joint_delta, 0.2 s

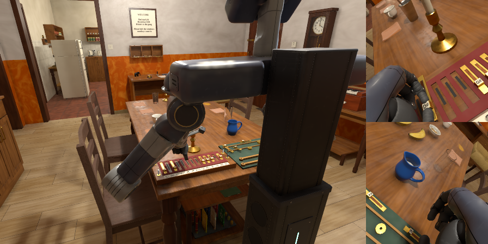R joints 72 51 -46 82 55 -83 -26, 498 -473 933, 0 0 -100, 99 15 0, 14, tips 17 27 107, 17 67 108, 6 44 74, -10 40 66, -21 40 59. L joints 75 40 -115 122 14 -69 54, 388 104 839, -2 -18 -98, -100 9 0, 2, tips 17 -34 106, 18 -57 108, 6 -45 63, -10 -42 56, -22 -41 51. Torso joints 574. Base. Camera -449 394 1375, 88 -30 -36, -32 -95 -1

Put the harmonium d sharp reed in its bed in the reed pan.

R499500500498500501499499t500500500i500500500m500500500r500500500l500500500 L600521437490500564526498t501491496i502508495m500500500r500500500l501501500 B500500500
